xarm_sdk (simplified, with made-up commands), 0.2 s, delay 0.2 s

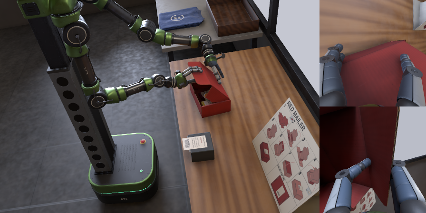R 614 -56 215, 94 16 30, -30 -5 95, 0, tips 0 -12 143, 12 5 146, -12 5 146. L 727 -7 107, 34 -48 -81, -16 -88 45, 126, tips 0 75 145, 12 -74 146, -12 -74 146. Base. Camera 544 -1429 1235, -10 74 -67, 99 0 -15
right.set_servo_cartesian([613.6, -56.1, 215.4, 72.4, 0.1, 99.7])
right.set_gripper_position(0)
right.move_thumb(0.0, -12.0, 143.2)
right.move_index(11.5, 5.2, 145.7)
right.move_middle(-11.5, 5.0, 145.7)
left.set_servo_cartesian([726.8, -6.5, 106.6, 151.2, -22.0, 1.0])
left.set_gripper_position(850)
left.move_thumb(0.0, 75.2, 145.4)
left.move_index(11.5, -74.3, 146.2)
left.move_middle(-11.5, -74.1, 146.3)
base.move(0.0, 0.0, 0.0)

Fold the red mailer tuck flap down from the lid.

right.set_servo_cartesian([616.5, -57.0, 207.3, 72.1, 0.4, 100.7])
right.set_gripper_position(38)
right.move_thumb(0.0, -15.3, 143.4)
right.move_index(11.5, 8.6, 145.7)
right.move_middle(-11.5, 8.4, 145.6)
left.set_servo_cartesian([726.6, -6.5, 106.5, 151.2, -21.9, 1.4])
left.move_thumb(0.0, 75.0, 145.2)
left.move_middle(-11.5, -71.8, 146.8)
base.move(-0.2, 0.0, 0.0)
